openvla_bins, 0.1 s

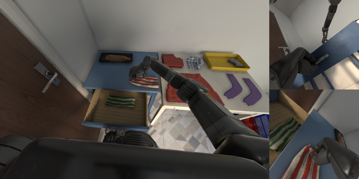R -2 -88 755, 1 50 87, -98 -16 10, 0, tips 17 45 121, 16 60 125, 4 56 125, -13 52 122, -27 54 110. L -136 302 620, 6 -50 86, -5 86 50, 0, tips 16 -41 124, 22 -50 125, 4 -46 123, -13 -48 122, -25 -53 109. Base. Head 5 55. Camera 1374, 0 -54 -84

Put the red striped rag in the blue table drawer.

129 126 124 128 127 127 0 129 129 128 128 127 127 128 128 128 128 128 128 128 128 128 128 128 128 128 128 128 0 128 128 128 128 128 128 128 128 128 128 128 128 128 127 128 128 128 128 128 128
